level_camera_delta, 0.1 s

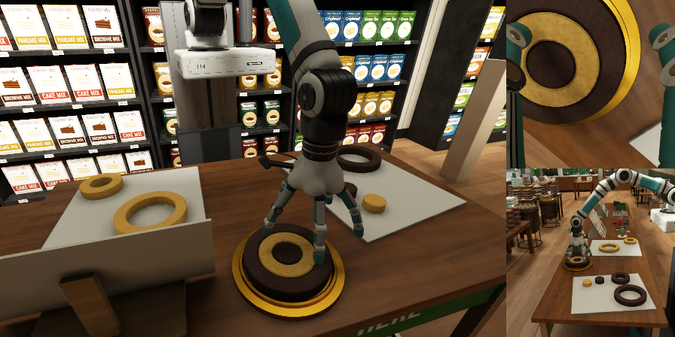R 111 338 388, 0 100 0, 96 0 27, 158, tips 0 -90 146, 85 -28 147, 54 74 146, -54 75 145, -86 -28 146. Base. Camera 431, -1 48 87, 100 1 0

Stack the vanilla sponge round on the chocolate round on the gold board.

R543495531500512500490t500505501i489503500m493491501r507490501l511504501 B500500500
